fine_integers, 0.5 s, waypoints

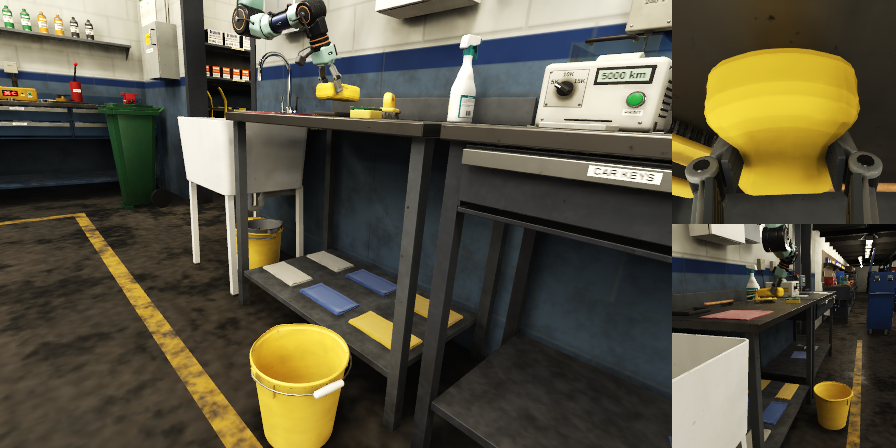R 245 132 993, 0 42 -91, -100 0 0, 50. Base. Camera 1243 -723 905, -71 64 -28, 66 75 5
24545,13177,99256,-19830,19801,4379,4970,0,0,0

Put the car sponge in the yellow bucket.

24587,13041,99267,-19842,19786,4411,4825,2313,-8432,0
